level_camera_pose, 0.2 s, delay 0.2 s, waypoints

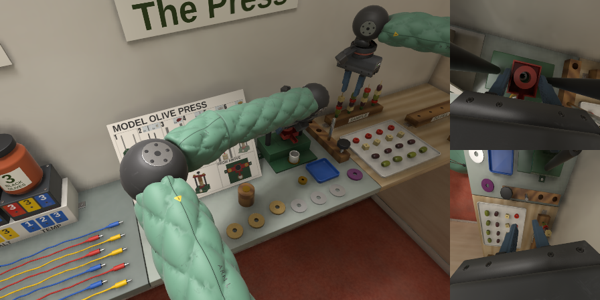R 381 493 781, 1 100 1, -68 0 73, 30. L 183 620 754, -19 87 46, 93 0 38, 57. Base. Camera 725, -4 69 73, 100 6 0
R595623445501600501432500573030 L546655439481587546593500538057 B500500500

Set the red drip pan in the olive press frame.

R596623445501600501431500573030 L545656439481586546592500538048 B501500500
